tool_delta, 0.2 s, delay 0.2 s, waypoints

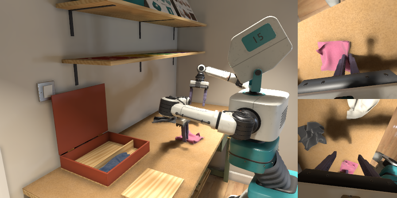R 350 425 1519, -12 97 -21, 87 0 -50, 89. L 227 582 1248, 9 99 12, -61 15 -78, 15. Base. Camera 596, 0 25 97, 100 1 0

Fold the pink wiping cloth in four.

R500500501501501500500 L501501502500500500495 B500500500
